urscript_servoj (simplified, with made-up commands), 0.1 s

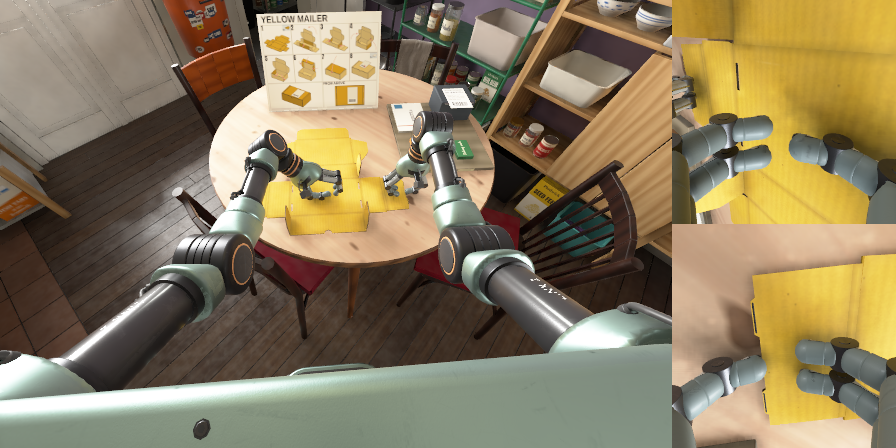R joints 43 3 55 9 -98 -90, 627 -239 764, 1 12 -99, 1 99 12, 19, tips 0 -21 131, 12 16 131, -12 16 130. L joints 46 -12 41 33 -83 -86, 624 -37 781, 0 -66 -75, 2 75 -66, 11, tips 0 12 127, 12 -15 131, -12 -16 130. Torso joints 647. Base. Camera 119 -6 1395, 54 -4 -84, -8 -100 0
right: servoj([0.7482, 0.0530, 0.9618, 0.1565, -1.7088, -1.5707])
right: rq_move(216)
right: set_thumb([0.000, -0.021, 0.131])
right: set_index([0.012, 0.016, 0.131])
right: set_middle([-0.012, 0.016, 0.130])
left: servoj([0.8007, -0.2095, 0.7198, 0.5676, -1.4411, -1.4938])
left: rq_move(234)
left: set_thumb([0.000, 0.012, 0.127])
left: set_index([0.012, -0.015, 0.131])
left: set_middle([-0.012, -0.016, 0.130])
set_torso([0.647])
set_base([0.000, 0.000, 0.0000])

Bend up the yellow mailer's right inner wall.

right: servoj([0.7637, 0.0500, 0.9519, 0.1636, -1.7234, -1.5662])
right: rq_move(246)
right: set_thumb([0.000, -0.014, 0.129])
right: set_index([0.012, 0.016, 0.130])
left: servoj([0.8163, -0.2007, 0.6455, 0.6051, -1.4039, -1.5337])
left: rq_move(204)
left: set_thumb([0.000, 0.027, 0.134])
left: set_middle([-0.012, -0.016, 0.131])
set_torso([0.646])
set_base([0.000, 0.000, 0.0006])
